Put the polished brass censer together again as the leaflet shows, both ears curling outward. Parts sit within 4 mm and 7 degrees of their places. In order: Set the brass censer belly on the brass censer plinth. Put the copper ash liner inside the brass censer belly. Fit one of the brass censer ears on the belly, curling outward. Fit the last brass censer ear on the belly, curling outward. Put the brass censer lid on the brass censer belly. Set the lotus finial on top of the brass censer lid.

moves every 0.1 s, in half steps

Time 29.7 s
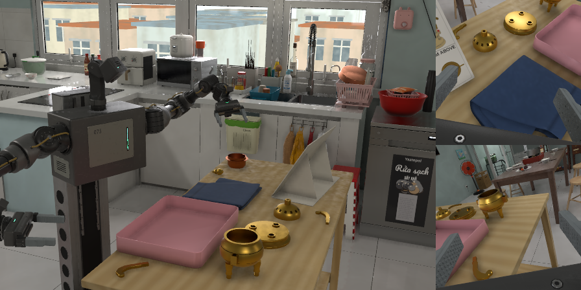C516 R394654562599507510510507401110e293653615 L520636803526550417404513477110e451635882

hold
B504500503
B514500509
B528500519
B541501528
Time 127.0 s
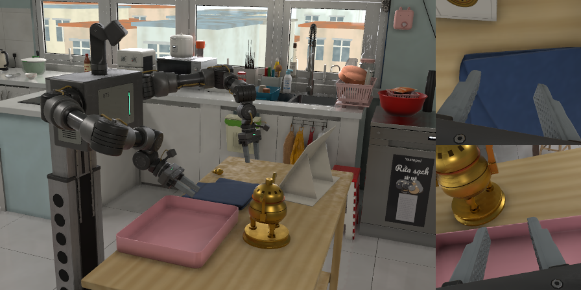C516 R484664659583549475472498404044e418603618 L540671773513598487437498422062e507588835

L467536607515498516500
L463536606513498515500
L461538606513496515500e476508552
L460540604513496515500e478498542
L456540601513498515500e478500540
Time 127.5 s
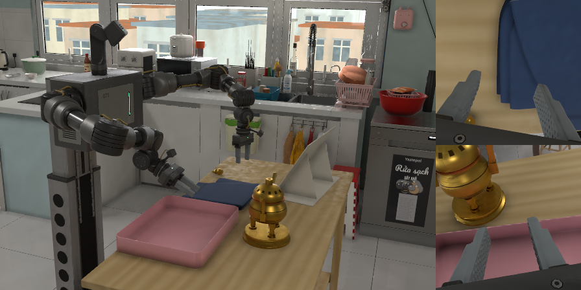C516 R484664659583549475472498404044e419603618 L531681801500600499439499420062e501590849

L455540596513498515500
L454542590513498515500
L456540582511498513500
L459534571510498511500
L461530561510498511500
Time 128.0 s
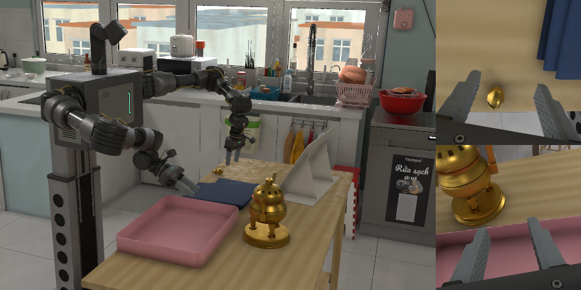C516 R484664659583549475472498404044e418603617 L519691823487599509441500419062e495594858

L468526550508500508500
L477520536507500506500
L485512521503500505500
L491506510
hold
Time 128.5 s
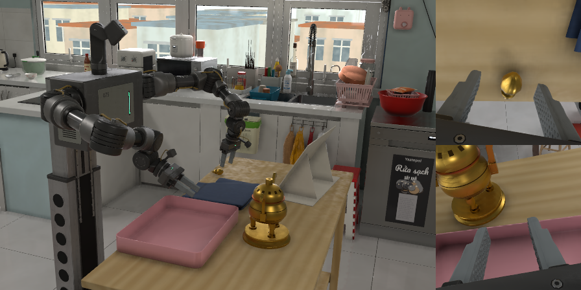C516 R484664659583549475472498404044e418603617 L513696832482597513441500419062e493596861

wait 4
L500500498
hold
hold
L500500500
hold
L498502500
L494508501500498500500
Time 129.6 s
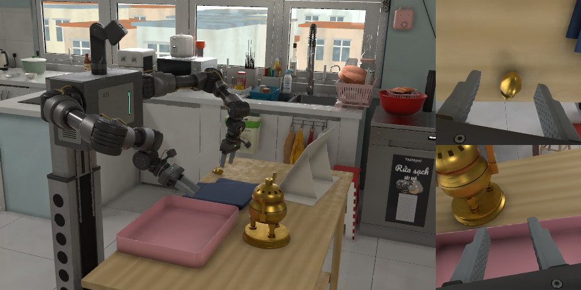C516 R484664659583549475472498404044e418603617 L513696831482597513441500419062e493597861

L487514501
L478526505
L472534506
L473536510500498500500
L477532511
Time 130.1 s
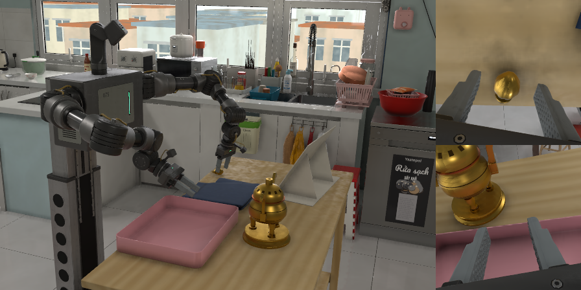C516 R484664659583549475472498404044e418603617 L507704833481597513442500418062e492600862

L483528512
L485522511
L490514508
L493510504
hold
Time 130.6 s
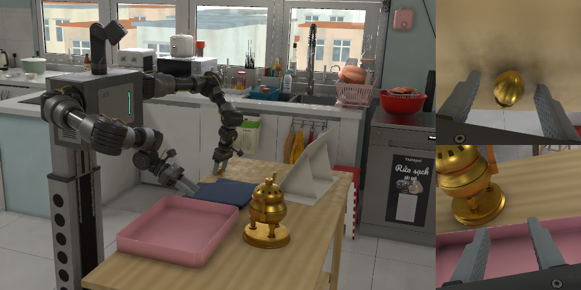C516 R484664659583549475472498404044e418603617 L505709835481597513442500418062e491602863

hold
L500500500500500500460
L500500500500500500460
L500500500500500500460
hold
L500498500500500500460
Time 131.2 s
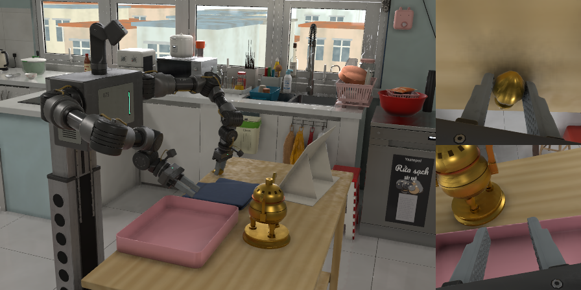C516 R484664659583549475472498404044e418603617 L505709835481597513443500418033e491602864

L500498500500500500466
hold
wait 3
L498492500
L499484498
L501470496
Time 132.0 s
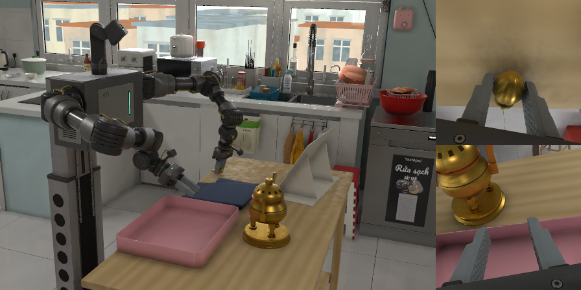C516 R484664659583549475472498404044e418603617 L505707835482597513443500418033e490601864

L502458490499502498500
L507452471495502495500
L512450447492504492500
L520454421488504489500
L525456403485506486500
